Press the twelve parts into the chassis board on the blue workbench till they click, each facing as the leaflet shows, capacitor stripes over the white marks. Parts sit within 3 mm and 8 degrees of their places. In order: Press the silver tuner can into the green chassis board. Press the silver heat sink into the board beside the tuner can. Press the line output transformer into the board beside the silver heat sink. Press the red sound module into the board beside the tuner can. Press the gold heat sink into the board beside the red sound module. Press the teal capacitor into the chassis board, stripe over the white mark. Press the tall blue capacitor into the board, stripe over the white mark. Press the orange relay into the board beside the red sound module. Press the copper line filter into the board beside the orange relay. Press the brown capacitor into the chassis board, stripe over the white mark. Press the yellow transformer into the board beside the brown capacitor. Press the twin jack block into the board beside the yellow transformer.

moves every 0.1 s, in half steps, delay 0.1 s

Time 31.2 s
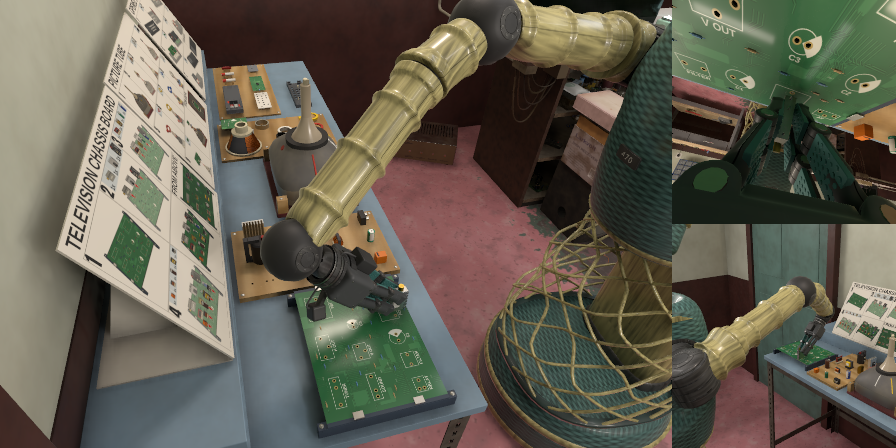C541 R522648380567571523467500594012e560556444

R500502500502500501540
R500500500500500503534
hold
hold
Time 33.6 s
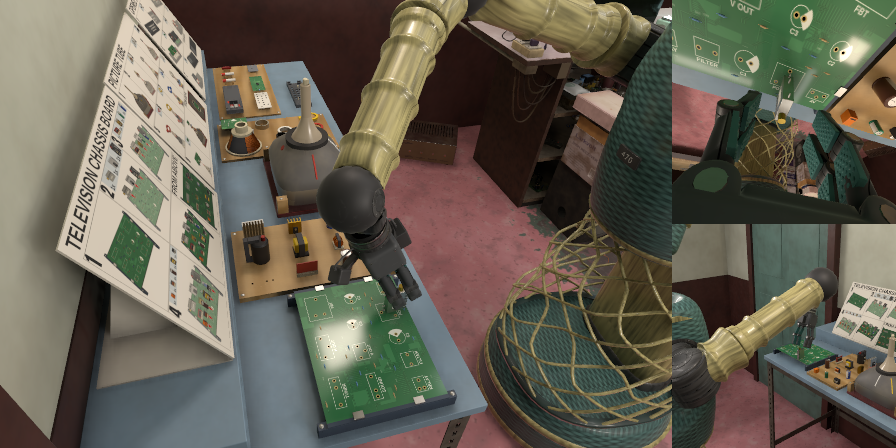C541 R525637381533592522466490593060e554543470

R509490502493496536500
R507492504493498536500
R509494505493498536500
R509494505491498535500e535438506
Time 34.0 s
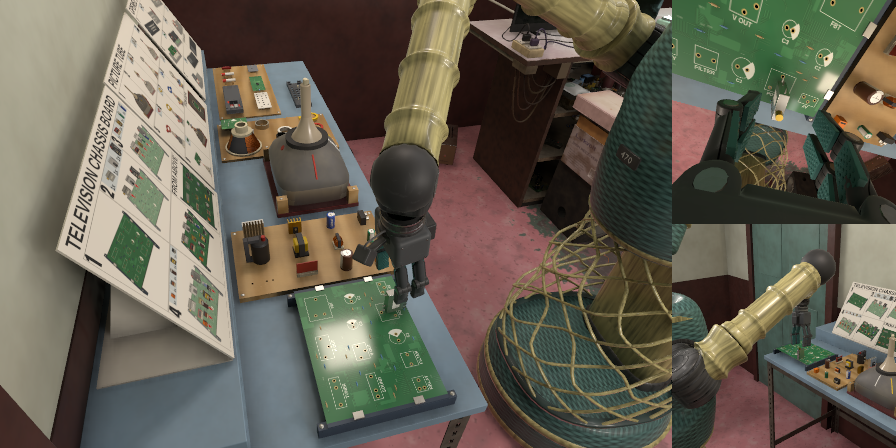C541 R526635382506598518467485593060e560528473

R507494504491498535500e537440500
R507496504491498535500e545438491
R509498502490496536500e552438482
R510498503490496536500e556440477
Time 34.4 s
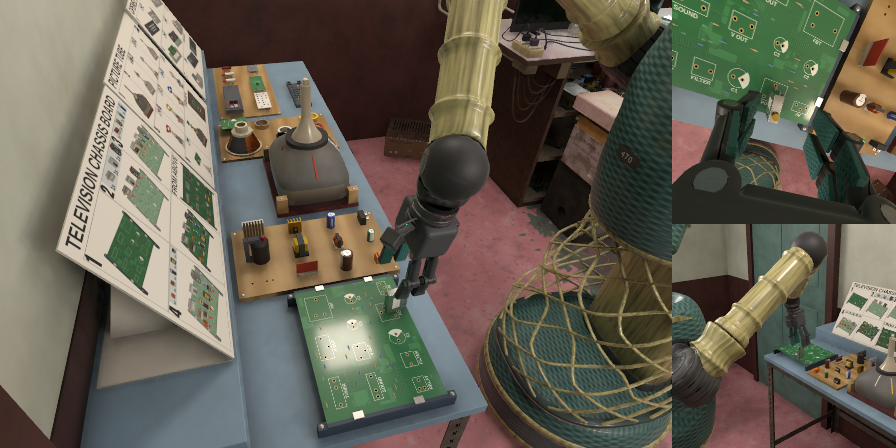C541 R528634383480597511469483594060e569514473

R509498505489498535500e549450479
R509498505487498534500e552454473
R507500504487496534500e563452457
R509500502487496534500e570456446
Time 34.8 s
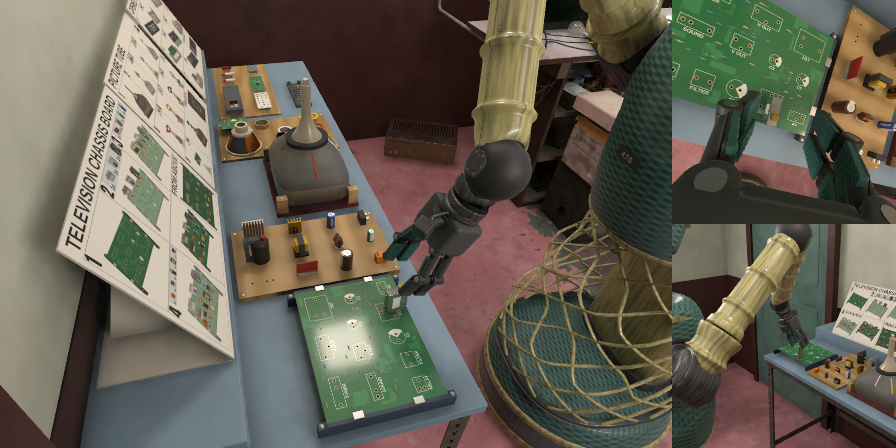C541 R530634383455589503472483595060e580503467

R510502503487496534500e549474458
R509504505486496532500e517494480
R508504506486496532500e500504487
R507504504484496534500e481518497
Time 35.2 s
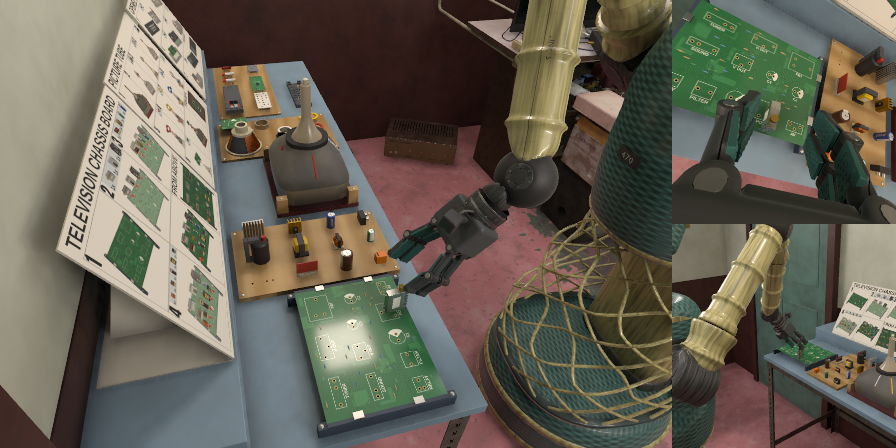C541 R532634384434575492473486595060e590497459

R511504499484494534500e457536510
R510506501483494533500e443548517
R507508504481496531500e440556515
R509510502481496534500e450558497
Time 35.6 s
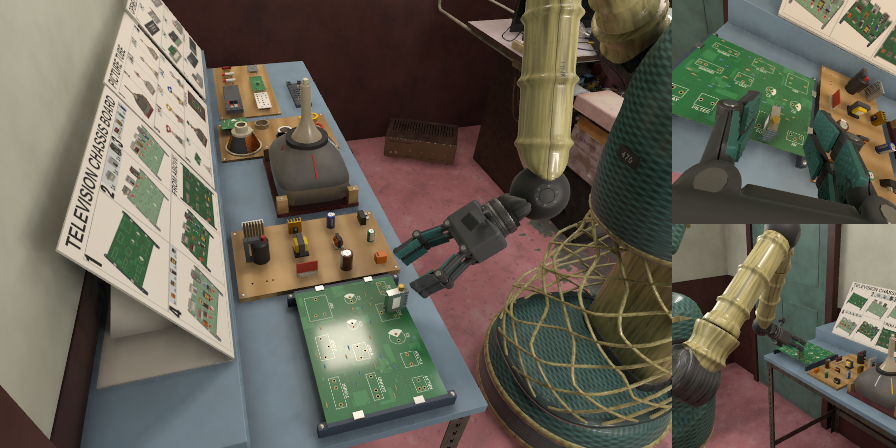C541 R534635384419555481472491596060e583503461

R507512501481494534500e452564488
R510516501483494533500e448572490
R507520504484496528500e456570484
R505524504488496524500e461570487
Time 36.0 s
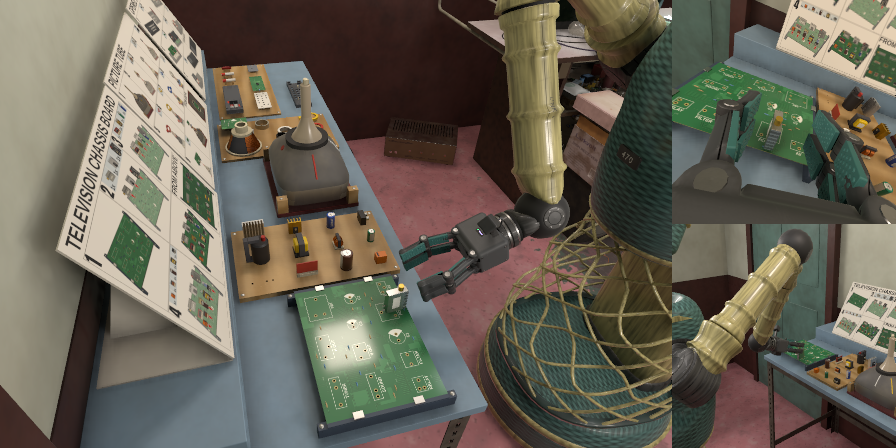C541 R536638385409532472469497595060e572516460

R504520501491498516500e464558499
R502518501494500510500e469552502
R500512503e482530503
Re494510500
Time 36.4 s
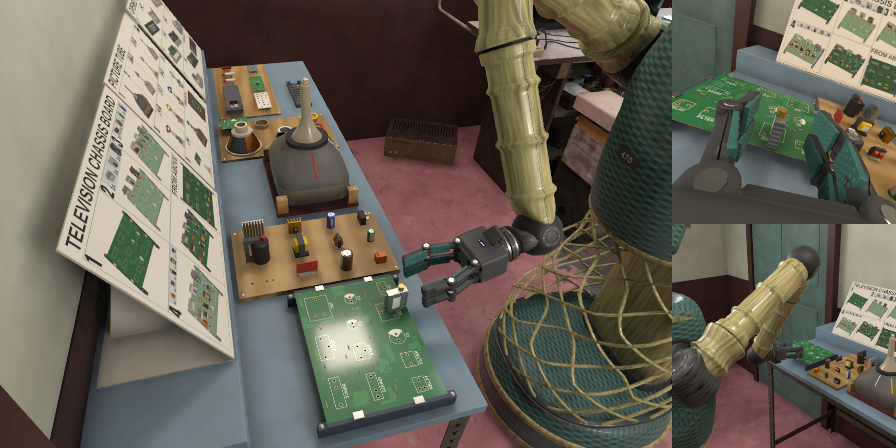C541 R537642385407518468468500595060e565529459

R500502500
hold
hold
hold
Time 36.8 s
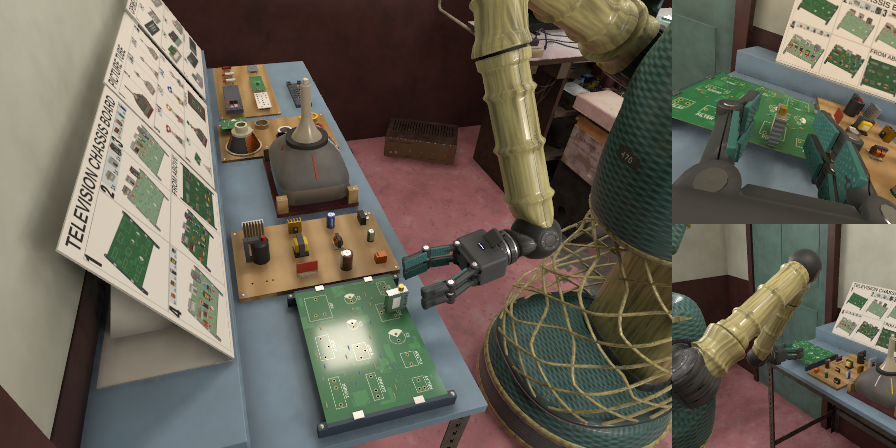C541 R537643385407517468468500595060e564530459

R496504499500500500472
R491508495
R481516492500498503500
R475520489
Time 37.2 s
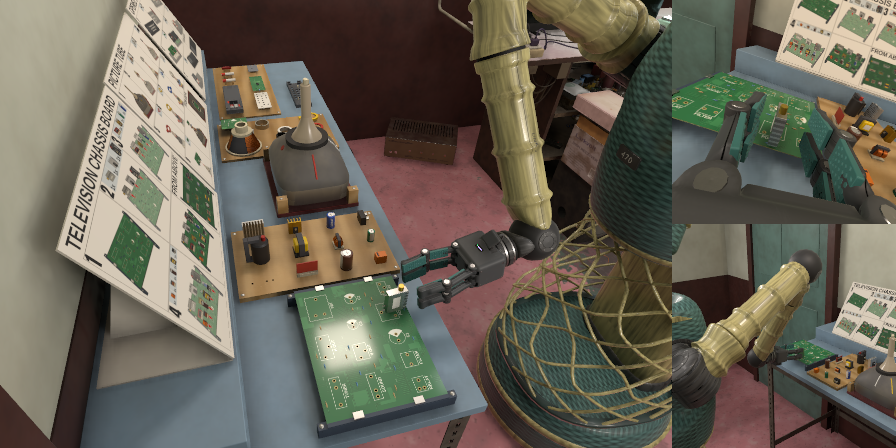C541 R536644385407517468468500595039e564531459

R475520489499498502500
R479516490
R487508494
R493504496
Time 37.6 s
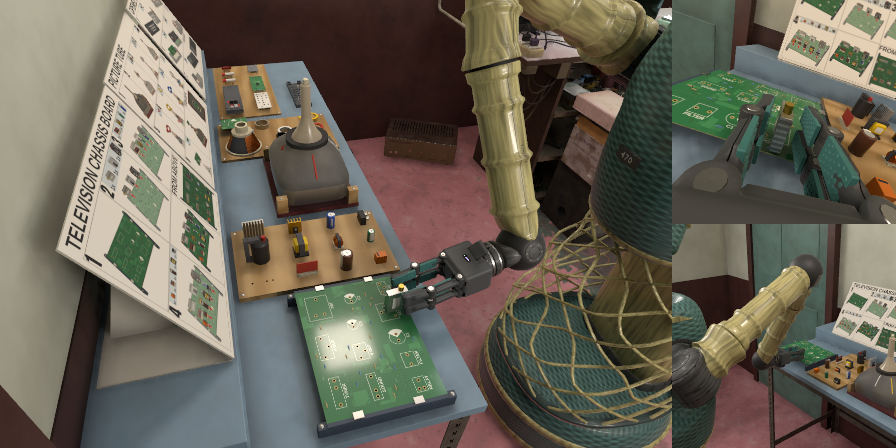C541 R530648383407516467467500594032e562535457

hold
R498500499500500500468
R500500500
hold
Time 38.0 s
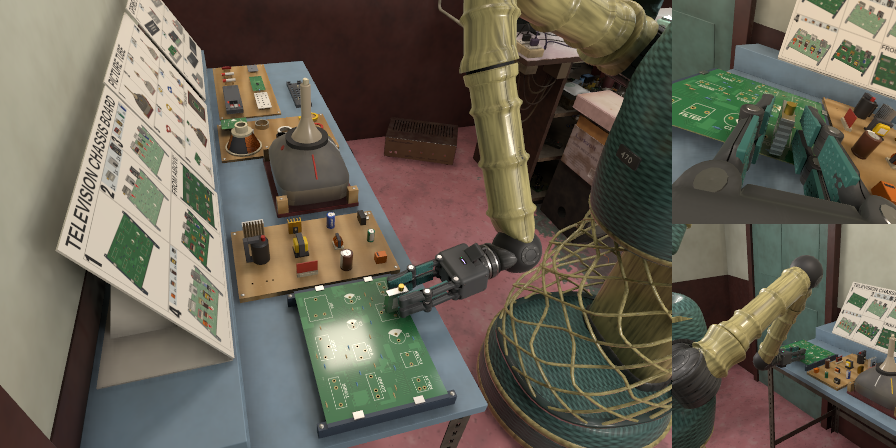C541 R529649382407516467467500594030e562536457

hold
R500498500
R500488500
R498476499503498500500
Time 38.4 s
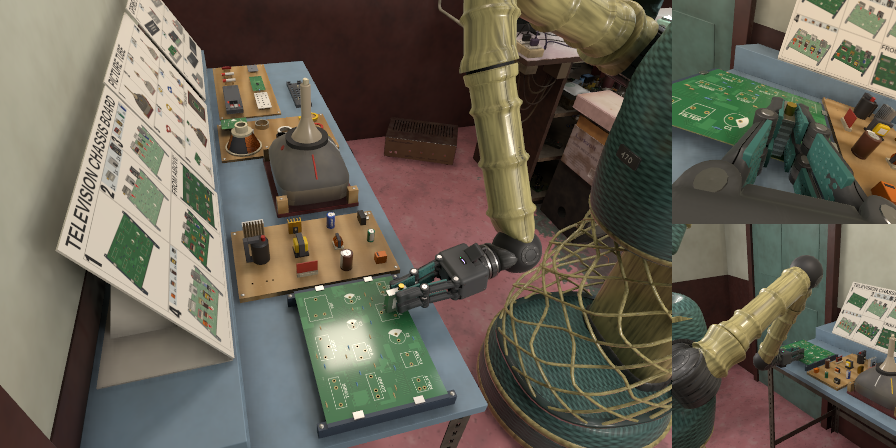C541 R529649382407516467466500594012e562536457

R495470493511498496500
R490472487519498493500
R487478478526498488500
R484482476532498488500
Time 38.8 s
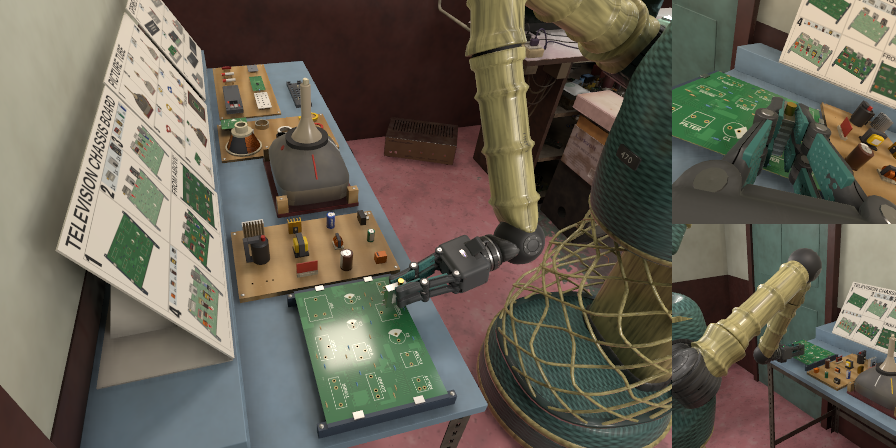C541 R528643381408521467465494594012e565529459

R484486476536498486500
R484490476537496484500
R485492474537494484500
R484492476536494486500e521476491
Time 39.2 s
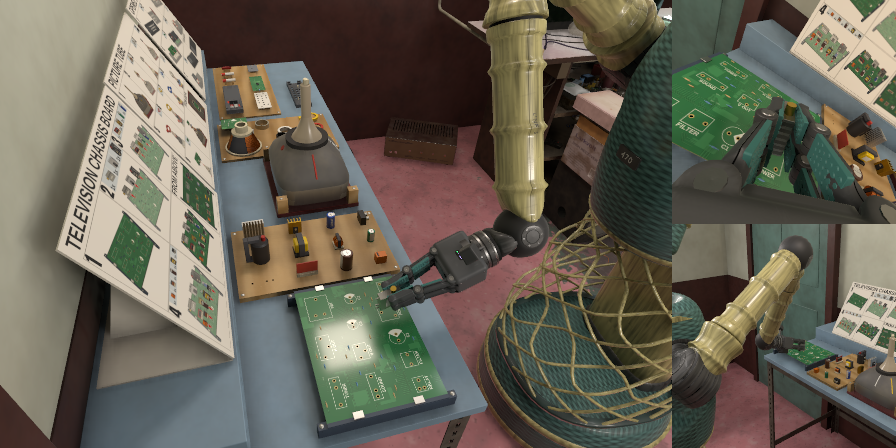C541 R524641375411537473462474589012e573518456

R484492476536494486500e505490504
R482496474536494483500e507494498
R482496474536492483500e497504503
R486494473534490485500e492508503
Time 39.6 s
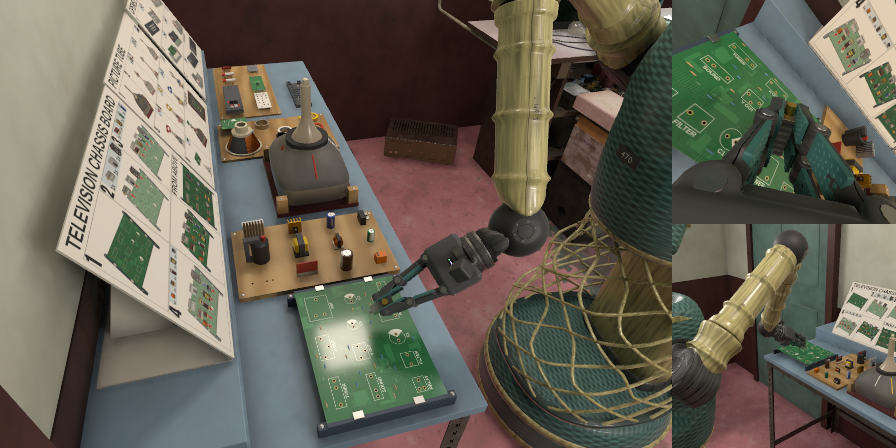C541 R520639370417553482454456577012e576515455

R484496476533490483500e499504492
R484498476533488483500e507504482
R484498473531486482500e503508484
R484498473530486481500e493516489
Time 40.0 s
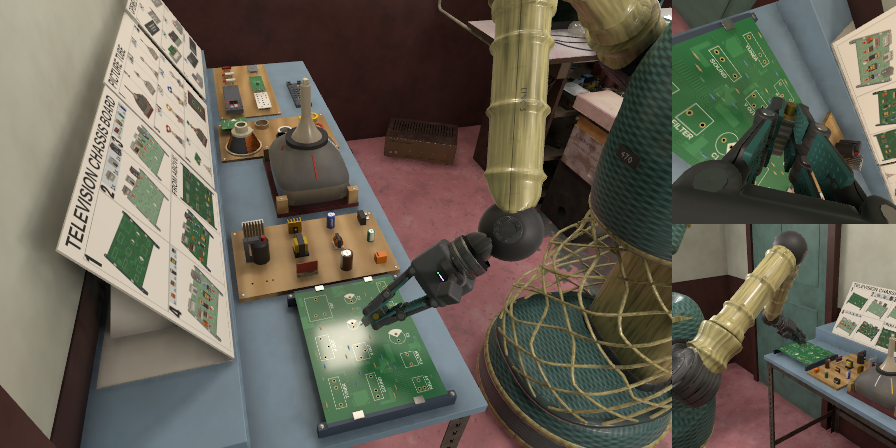C541 R517639364426567491443444560012e576516453

R482496474527484478500e484524497
R482498474525484477500e477532502
R482498474524482478500e471540504
R482500474522480477500
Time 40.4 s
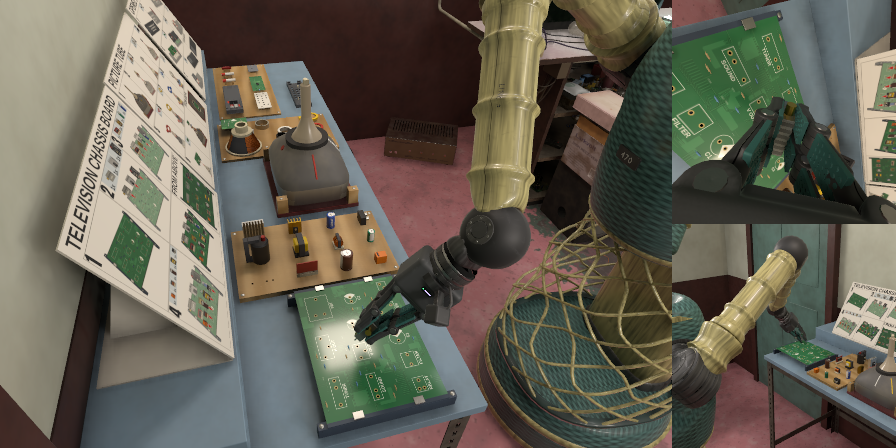C541 R513638359439579499428444541012e573521452

R484500473518478476500
R484500473516478475500
R484500473515478476500
R484502473515478476500
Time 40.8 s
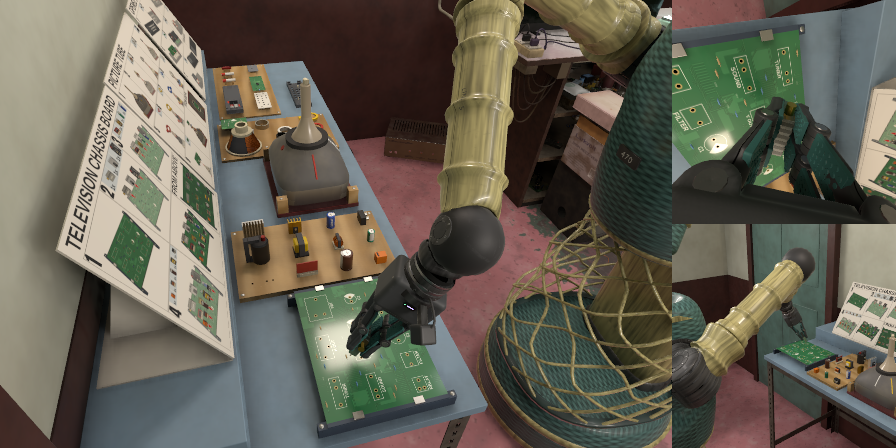C541 R510638353454589504414454521012e566531453

R484502473514478475500
R484502473512478474500
R484504473511476475500e485568474
R484504473511476475500e492572467
